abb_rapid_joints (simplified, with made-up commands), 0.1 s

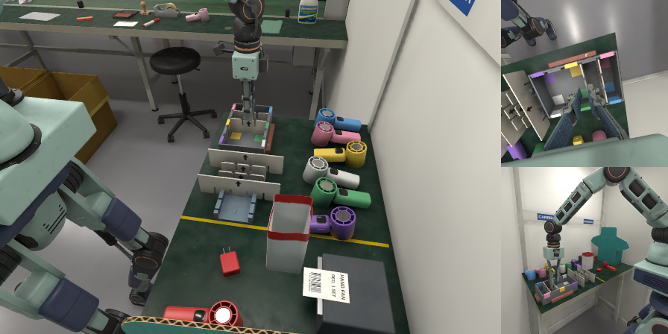R joints -56 47 -15 90 16 45 33, 418 391 889, 0 0 -100, -1 100 0, 16. Torso joints 398. Base. Camera 555 -301 1362, -14 70 -71, 98 18 -1
MoveAbsJ [-55.7,47.0,-15.0,90.2,15.7,44.6,33.2], v10, fine, tool0;
g_MoveTo 16.0;
Set_torso [398.2];
Set_base [0.0,0.0,0.0];

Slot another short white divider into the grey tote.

MoveAbsJ [-53.6,43.2,-15.3,94.6,15.0,44.1,30.7], v200, fine, tool0;
Set_base [0.0,0.1,0.0];
